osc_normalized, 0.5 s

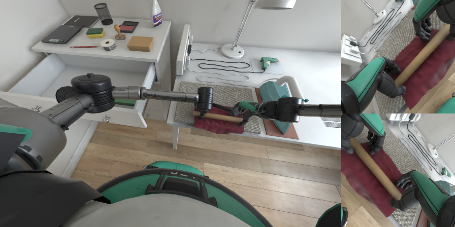R 423 -254 34, -12 -3 -99, 95 29 -12, 44, tips 15 16 125, 21 74 125, 4 76 125, -13 78 122, -27 80 109. L 427 -85 34, -11 4 -99, -95 28 12, 45, tips 15 -16 124, 21 -75 126, 5 -78 125, -12 -77 122, -27 -80 109. Base. Camera 124 13 535, 48 10 -87, 17 -99 -2

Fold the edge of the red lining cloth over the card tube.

[0.096, 0.002, 0.005, 0.000, 0.000, 0.000, -0.01, 0.000, 0.000, 0.000, 0.001, 0.014, 0.002, 0.001, 0.007, 0.001, 0.000, 0.000, 0.000, 0.000, 0.000, 0.000, 0.078, 0.002, 0.005, 0.000, 0.000, 0.000, 0.02, 0.000, 0.000, 0.000, 0.000, -0.015, -0.003, -0.006, 0.001, 0.000, 0.000, 0.000, 0.000, 0.000, 0.000, 0.000, 0.000, 0.000, 0.000]
